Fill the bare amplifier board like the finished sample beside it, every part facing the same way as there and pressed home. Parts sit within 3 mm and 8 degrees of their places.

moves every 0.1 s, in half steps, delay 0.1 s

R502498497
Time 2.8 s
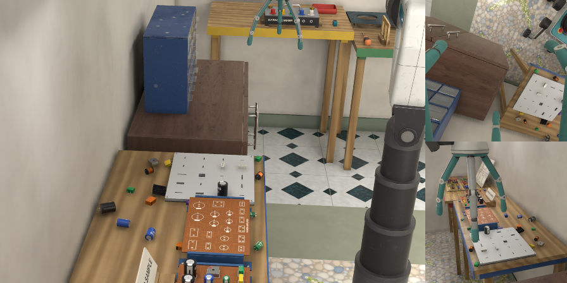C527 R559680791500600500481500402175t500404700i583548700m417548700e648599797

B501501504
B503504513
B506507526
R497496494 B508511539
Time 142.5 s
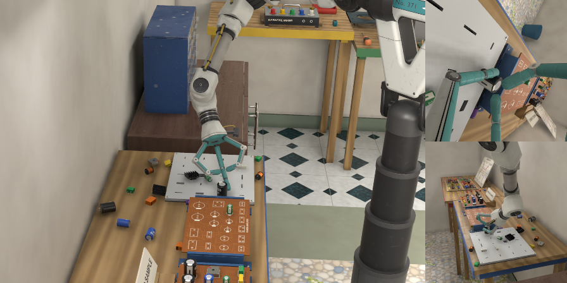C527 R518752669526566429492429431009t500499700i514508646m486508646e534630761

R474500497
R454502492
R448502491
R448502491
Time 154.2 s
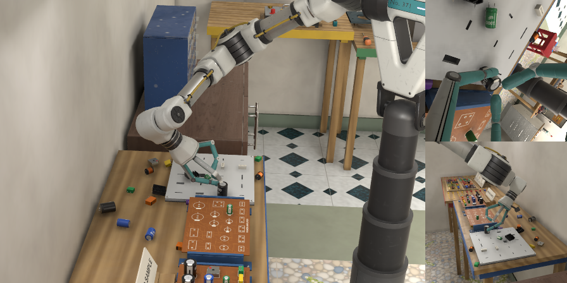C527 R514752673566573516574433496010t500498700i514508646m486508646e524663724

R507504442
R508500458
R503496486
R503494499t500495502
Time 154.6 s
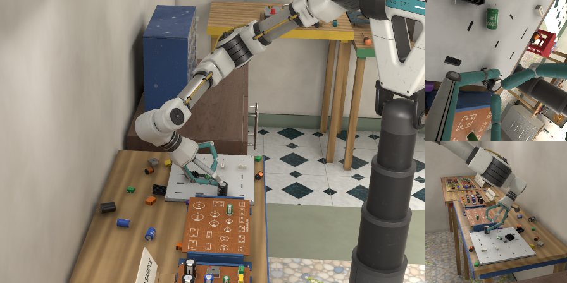C527 R513752673567573517574433495009t500501699i514508646m486508646e524664722

R503494499
R505498487t500496502
R505502466
R506504457
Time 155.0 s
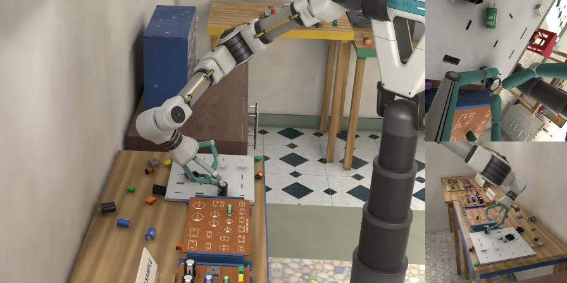C527 R514752673566573516574433496010t500498700i514508646m486508646e524663724

R507504456t500498501
hold
hold
hold
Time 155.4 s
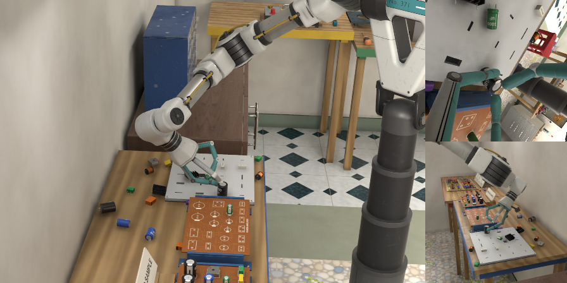C527 R513752673567573517574433495010t500501699i514508646m486508646e524664722

Rt500495502
hold
Rt500495502
hold
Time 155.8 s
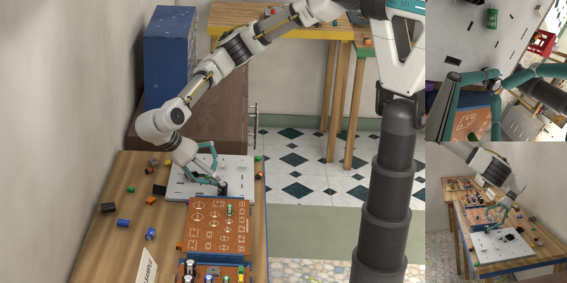C527 R513752673566573517574433495009t500501700i514508646m486508646e524664722

Rt500495502
R508500461
R508498474t500494502
R506496490
R504494500t500495501
R501492507491500500500
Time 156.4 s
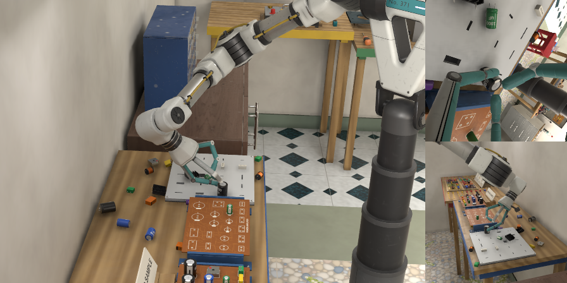C527 R513752673566573516574433496009t500499700i514508646m486508646e524664723

R500492509469498494500
R497492510450496488500
R497494505453498490500t500501500
R497494498
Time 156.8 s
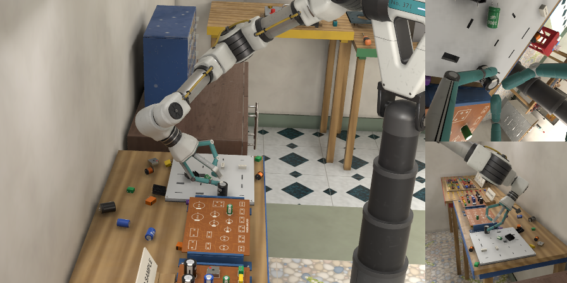C527 R514751673569572507572431506012t500495701i514508646m486508646e525662728

R501494487488500498500t500503499
R503494479t500503499
R503492470
R505492464t500504498
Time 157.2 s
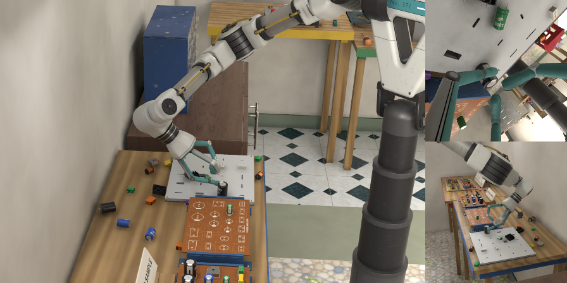C527 R513751674571571500570430514011t500497701i514508646m486508646e525661730

R505490459
R505488455t500504498
R506488453t500504498
R507486451
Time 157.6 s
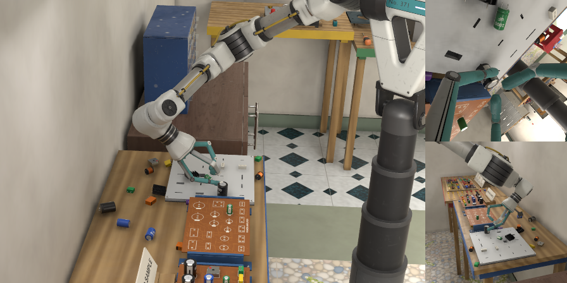C527 R513751673571571501570430513010t500498700i514508646m486508646e525662729

Rt500504498
Rt500505499
hold
R508486449t500505498
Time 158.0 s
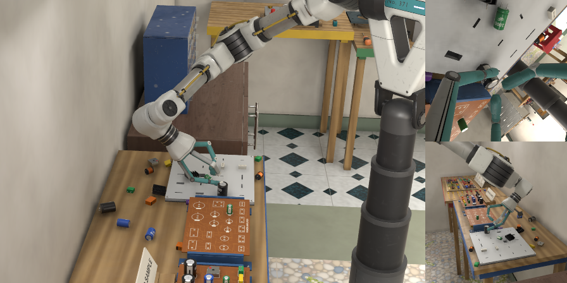C527 R513751673571571502570430513010t500498700i514508646m486508646e525662728

Rt500505498
Rt500506497
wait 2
R507482447
R507476442t500507497
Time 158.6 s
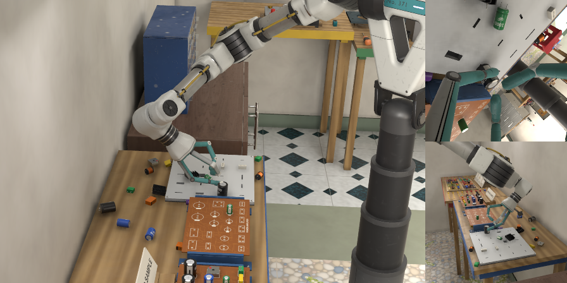C527 R513751673570571503570430512010t500499700i514508646m486508646e525662728

R507474442
R506476444
R504484461t500511496
R502490480t500512495
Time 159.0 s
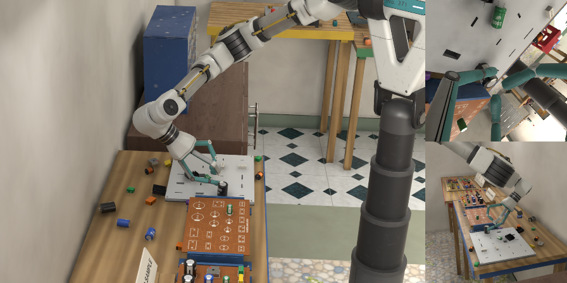C527 R513750673571571503570430512012t500495701i514508646m486508646e525662728

R500492491t500513495
R501492494t500513495
R505492480t500510496
R506490462
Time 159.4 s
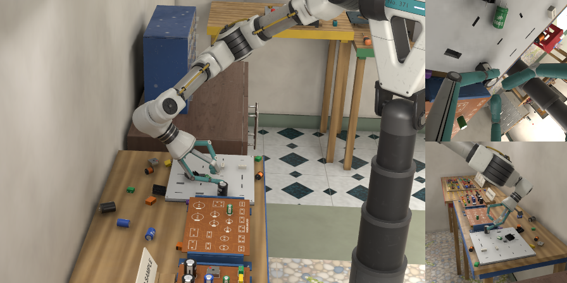C527 R513750673570571501570430514010t500502699i514508646m486508646e525661730

R506488448t500506497
R507484442
R507480442t500505498
R507478447t500504498
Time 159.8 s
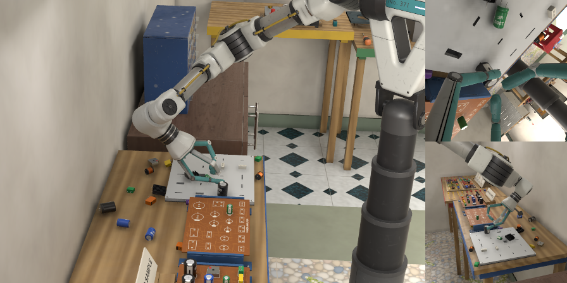C527 R513750673571571502570430513011t500503698i514508646m486508646e525662729

R505486466t500503499
R504494481
R504494477
R506490465t500502499e494498490
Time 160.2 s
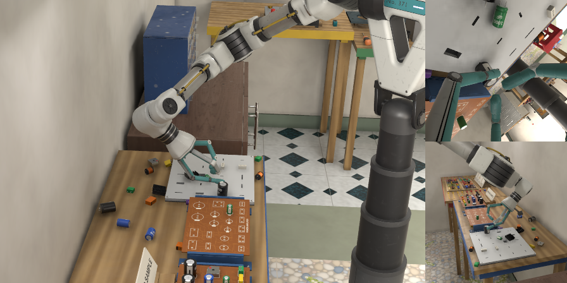C527 R513750673571571501570430513010t500503699i514508646m486508646e525662729

R507486451
R507484442t500501499
R507482442t500501499
R505482446
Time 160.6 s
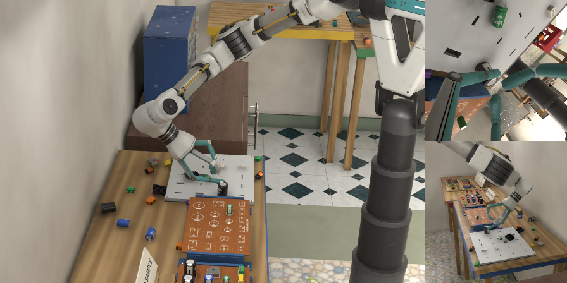C527 R513750673571571502570430513010t500502699i514508646m486508646e525661729

R505488464t500501500
R502496480t500501500
R503496474
R505492464
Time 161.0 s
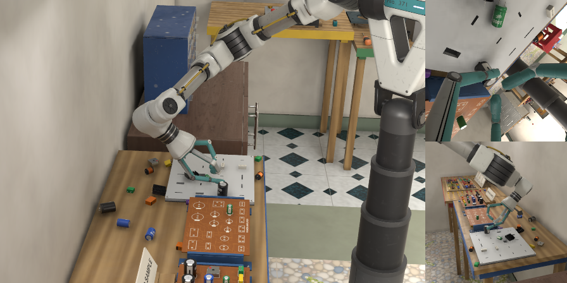C527 R513750673571571501570430513010t500502699i514508646m486508646e525661729

R506488453t500499500
R507486442
R506484441t500499500
R505482446t500498500
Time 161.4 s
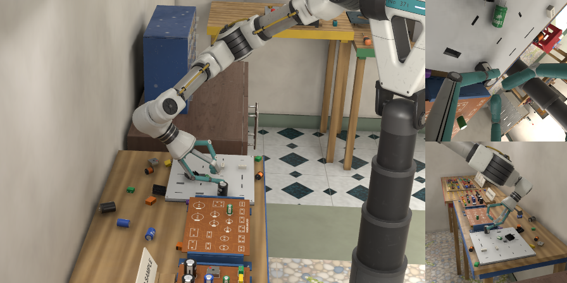C527 R513750673571571502570430513010t500502699i514508646m486508646e525661729

R505488464
R503496479
R501498470t500499500
R504496456
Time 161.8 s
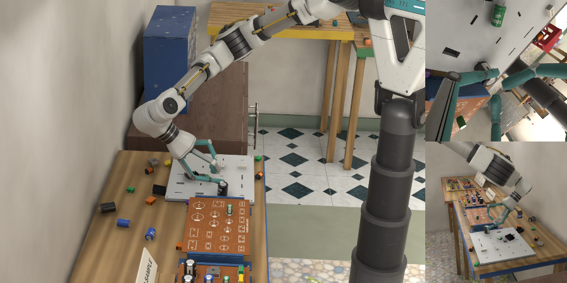C527 R513750673571571502570430513009t500501699i514508646m486508646e525661729

R505494450
R506494448t500496502
hold
Rt500495503
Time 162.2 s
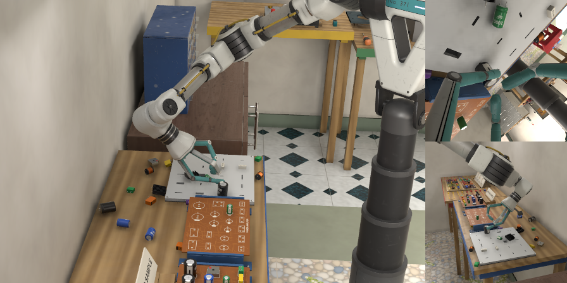C527 R513750673571571502570430513011t500503698i514508646m486508646e525662728

Rt500493503
hold
R507492451t500492503
Rt500491503
R507492451t500490503
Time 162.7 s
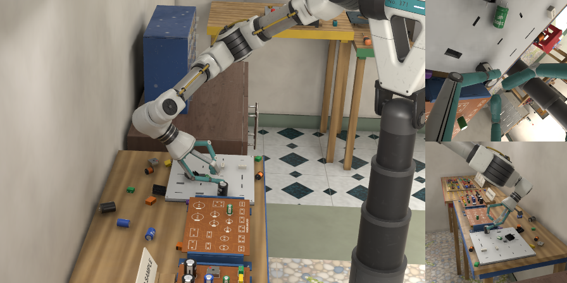C527 R513750673571571502570430513011t500503699i514508646m486508646e525662728

hold
R507494460t500489504
R504498477
R503500490t500489504
R503502499t500488504
R503502499
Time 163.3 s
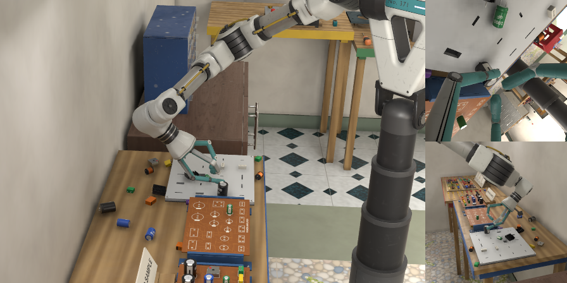C527 R513750673571571501570430514010t500502699i514508646m486508646e525661729

Rt500488504
R501502489t500488504
R502500480
R503498470
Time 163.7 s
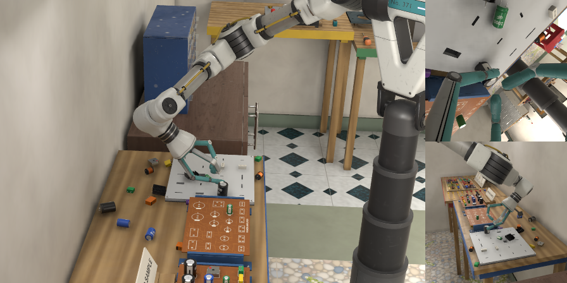C527 R513750673571571500570430515009t500501700i514508646m486508646e525661730

R503496458
R505494450
R505492443t500488504
R505492438t500487504
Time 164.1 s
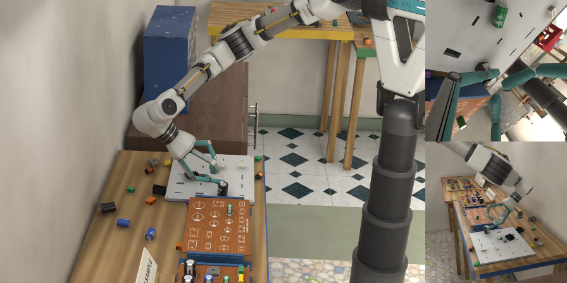C527 R513750673571570501570430514010t500501699i514508646m486508646e525662729

R506492437
R506492441
R505492446t500486504
hold
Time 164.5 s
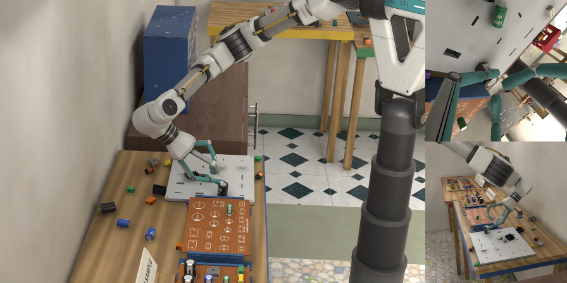C527 R513750673571571503570429513010t500501699i514508646m486508646e525662728

R506492441
R505492438
R506492437t500486504
hold
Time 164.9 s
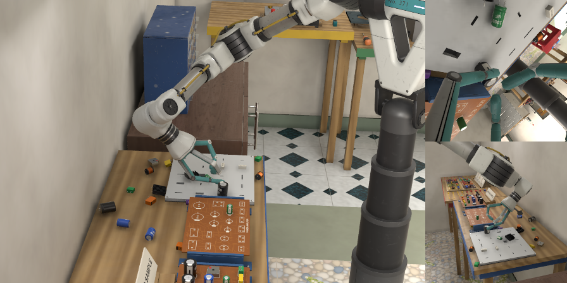C527 R513750673571571503570430512009t500500700i514508646m486508646e525662728

R505494443
hold
R506494441
R505494438
R504494436
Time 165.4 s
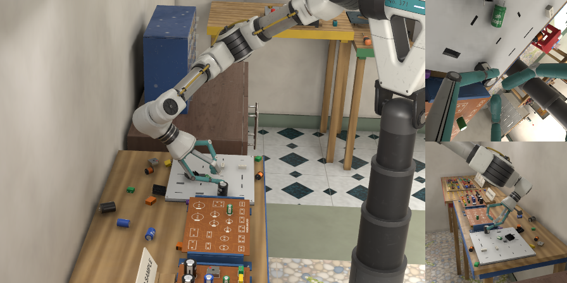C527 R513750673571571503570430512009t500500700i514508646m486508646e525662728

R505494438
R505494443
hold
R504494440
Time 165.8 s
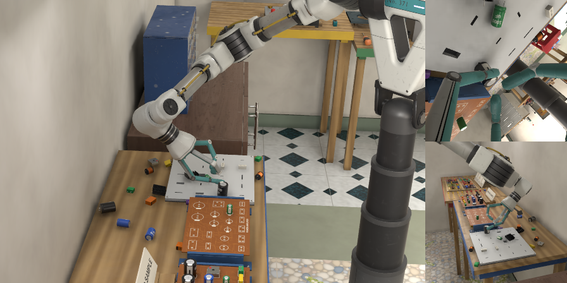C527 R513750673571571503570430512009t500500699i514508646m486508646e525662728

R505494438
R504494436
R505494438t500486504
R505494443
hold
R504494440
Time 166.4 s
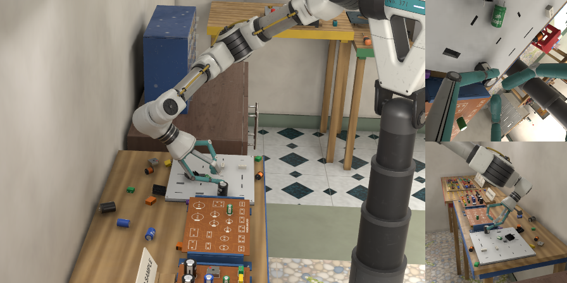C527 R513750673571571503570430512009t500500699i514508646m486508646e525662728

R505494438
R504494436
R505494438
R505494443
hold
R504494440
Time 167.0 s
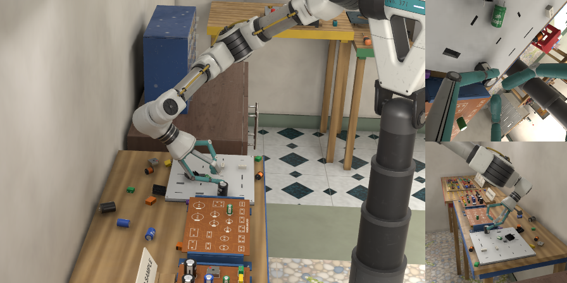C527 R513750673571571503570430512009t500500699i514508646m486508646e525662728

R505494438
R504494436t500485505
R505494438
R505494443
hold
R504494440
R505494438
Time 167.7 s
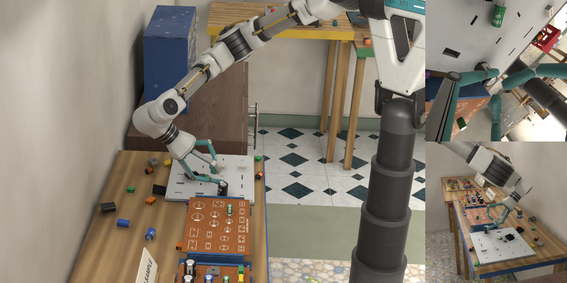C527 R513750673571571503570430512009t500500700i514508646m486508646e525662728

R504494436
R505494438t500486504
R505496443
R504496445
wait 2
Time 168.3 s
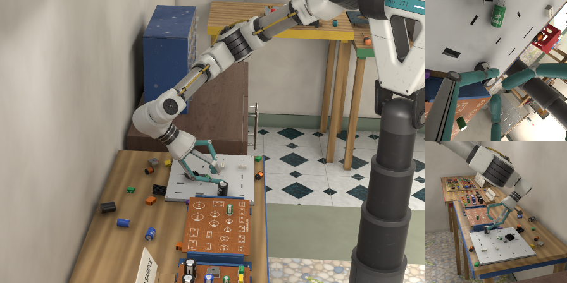C527 R513750673571571503570430512009t500500700i514508646m486508646e525662728

R505496447
hold
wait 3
R503496463
R501498478
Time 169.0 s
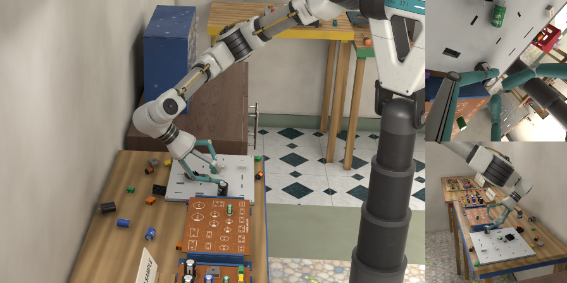C527 R513750673571571503570430512009t500500700i514508646m486508646e525662728

R501500494
R499500506492502502500
R501492507496504511500
R502480505499506522500t500488504
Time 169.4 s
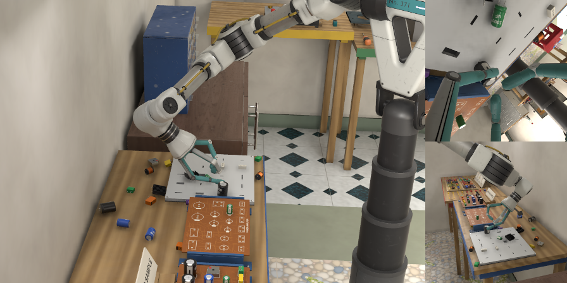C527 R514750673571571500570430514010t500499700i514508646m486508646e525661730

R502466504500508532500
R506458501502508540500t500496501
R512462495503510548500t500498501
R518472489504510553500t500510497
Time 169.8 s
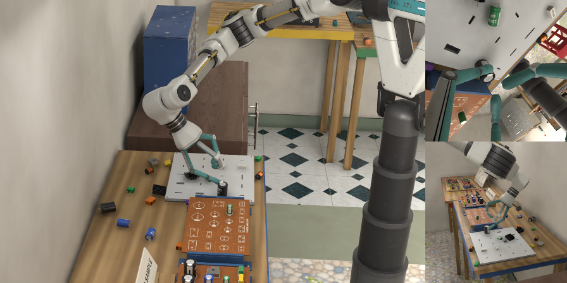C527 R513746674558581498581442511017t500487704i514508646m486508646e527653741

R522478485503512555500t500512496
R523482483503512555500t500511496
R522484482504510550500
R519486483504510546500
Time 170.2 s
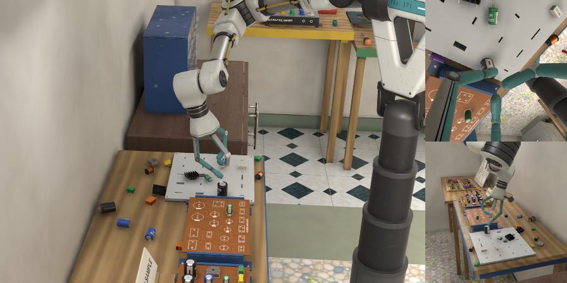C527 R513743672529596499596471504010t500498700i514508646m486508646e528641751

R518490485502508540500
R514492487502506533500
R509492492502504522500
hold
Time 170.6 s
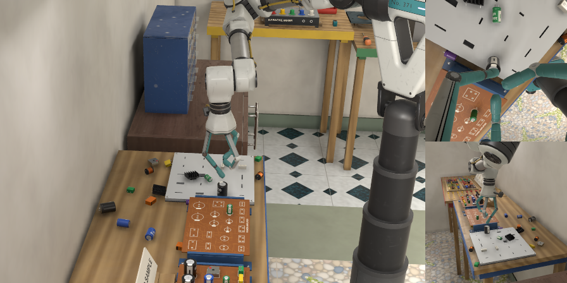C527 R514742670504600500600496499009t500500700i514508646m486508646e530639754

hold
R503498499
hold
hold
Rt500496499i496498503m504498503
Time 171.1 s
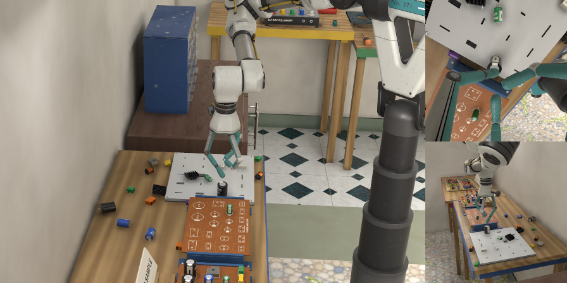C527 R514742670500600501600500498009t500500700i514508646m486508646e531640754

hold
Rt500496499i496498503m504498503
Rt500496499i496498503m504498503
Rt500495499i496498503m504498503
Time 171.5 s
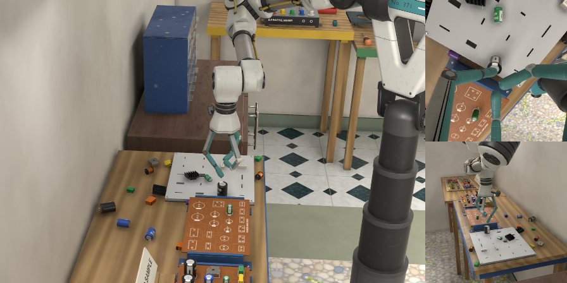C527 R514742670500600501600500498006t500495699i510506650m490506649e531640754

Rt500494500i496498503m504498503
Rt500492501i496498502m504498502
Rt500491501i496497502m504497502
Rt500492501i496498502m504497502
